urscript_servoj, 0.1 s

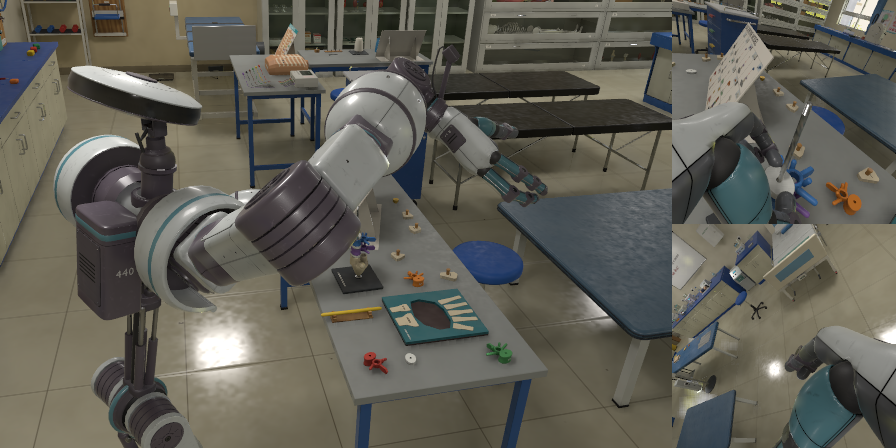R joints 39 126 -2 128 -103 94 7, 426 -595 817, 85 -39 -35, -51 -74 -43, 119, tips 21 -14 152, 30 130 154, 6 130 155. L joints 50 38 -50 88 21 -48 102, 853 183 184, 41 -57 -72, -79 -61 4, 20, tips 25 -30 133, 25 -85 135, 9 -56 78. Torso joints 562. Base. Camera -526 -1087 1210, 63 63 -46, 72 -69 3
servoj([0.6795, 2.1992, -0.0413, 2.2339, -1.8049, 1.6431, 0.1224]) # right
rq_move(0) # right
set_thumb([0.021, -0.014, 0.152]) # right
set_index([0.030, 0.130, 0.154]) # right
set_middle([0.006, 0.130, 0.155]) # right
servoj([0.8697, 0.6648, -0.8803, 1.5361, 0.3704, -0.8400, 1.7830]) # left
rq_move(213) # left
set_thumb([0.025, -0.030, 0.133]) # left
set_index([0.025, -0.085, 0.135]) # left
set_middle([0.009, -0.056, 0.078]) # left
set_torso([0.562])
set_base([0.000, 0.000, 0.0000])

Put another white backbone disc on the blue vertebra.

set_thumb([0.025, -0.029, 0.133]) # left
set_base([0.000, 0.000, -0.0002])
